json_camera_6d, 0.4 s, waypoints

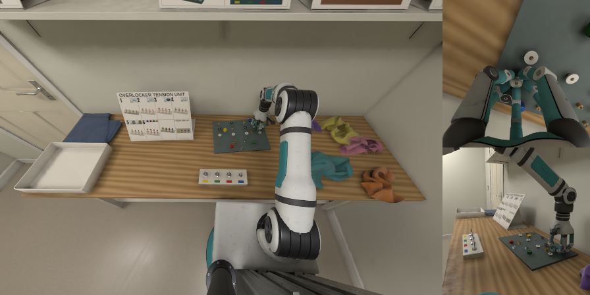R 256 -148 1017, 0 57 82, -92 -32 22, 22, tips 0 -19 146, 18 -6 146, 11 15 147, -11 16 146, -18 -6 146. Camera 782, 0 -56 -83
{"arm": {"position": [0.256, -0.148, 1.017], "rotation": [-0.386, 0.760, -0.522, -0.922, -0.320, 0.217], "gripper": 0.022, "thumb": [0.000, -0.019, 0.146], "index": [0.018, -0.006, 0.146], "middle": [0.011, 0.015, 0.147], "ring": [-0.011, 0.016, 0.146], "little": [-0.018, -0.006, 0.146]}}

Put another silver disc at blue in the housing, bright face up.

{"arm": {"position": [0.256, -0.155, 1.005], "rotation": [-0.386, 0.760, -0.522, -0.922, -0.320, 0.217], "gripper": 0.008, "thumb": [0.000, -0.016, 0.145], "index": [0.015, -0.005, 0.145], "middle": [0.009, 0.012, 0.145], "ring": [-0.009, 0.012, 0.144], "little": [-0.014, -0.005, 0.144]}}
